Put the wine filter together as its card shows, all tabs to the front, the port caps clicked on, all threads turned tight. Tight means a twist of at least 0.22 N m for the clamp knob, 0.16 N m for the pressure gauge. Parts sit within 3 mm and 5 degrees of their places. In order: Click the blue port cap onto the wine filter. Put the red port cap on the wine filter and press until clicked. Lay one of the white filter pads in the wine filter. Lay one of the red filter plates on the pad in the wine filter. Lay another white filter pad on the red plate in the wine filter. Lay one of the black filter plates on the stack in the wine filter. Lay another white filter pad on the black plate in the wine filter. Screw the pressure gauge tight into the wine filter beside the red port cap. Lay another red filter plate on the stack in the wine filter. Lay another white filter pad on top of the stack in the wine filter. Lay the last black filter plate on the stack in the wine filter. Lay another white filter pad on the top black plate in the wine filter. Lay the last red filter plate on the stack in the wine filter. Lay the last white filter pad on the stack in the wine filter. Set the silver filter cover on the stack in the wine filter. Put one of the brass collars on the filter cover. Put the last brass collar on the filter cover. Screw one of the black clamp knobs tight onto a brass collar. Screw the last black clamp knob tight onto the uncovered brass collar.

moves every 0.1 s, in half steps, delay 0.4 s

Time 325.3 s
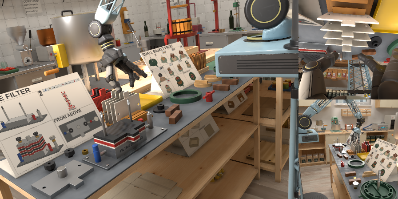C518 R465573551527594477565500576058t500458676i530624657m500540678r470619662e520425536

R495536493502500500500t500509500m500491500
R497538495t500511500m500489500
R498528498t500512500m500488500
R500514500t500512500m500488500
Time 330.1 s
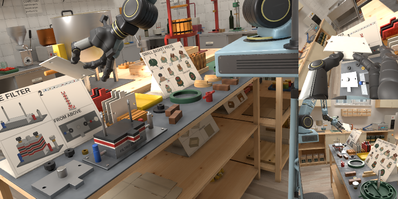C518 R438531485420548536559554560025t500474675i530599675m500523677r470599675e543398488

R561590481537500487500
R554586482533500486500
R548580485529498487500
R539566487524498490500
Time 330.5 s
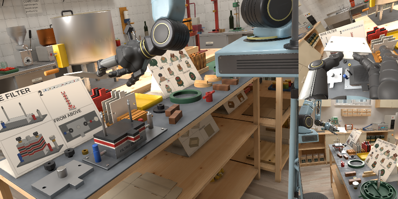C518 R462544476424537554564531570025t500474675i530599675m500523677r470599675e528409473

R522550492515500495500
R505532493
hold
R500502500
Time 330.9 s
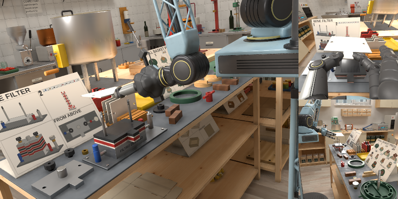C518 R473561472427531561565507575025t500474675i530599675m500523677r470599675e513428456

hold
hold
hold
R500510500
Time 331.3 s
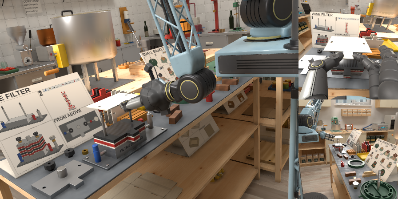C518 R475569470427528563565500576025t500474675i530599675m500523677r470599675e508437450

R500522500
R500528502
R500524500502500500500
R500524500
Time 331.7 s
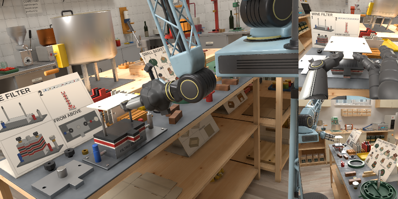C518 R475569470427528563565500576025t500474675i530599675m500523677r470599675e508437450

R500528500
R500528500
R502524500
R502514500
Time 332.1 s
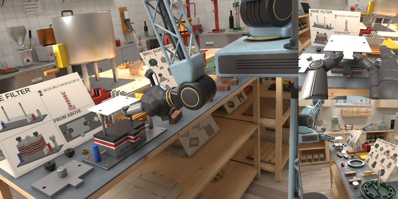C518 R475574471428528563566500575025t500474675i530599675m500523677r470599675e505442448

hold
hold
hold
hold
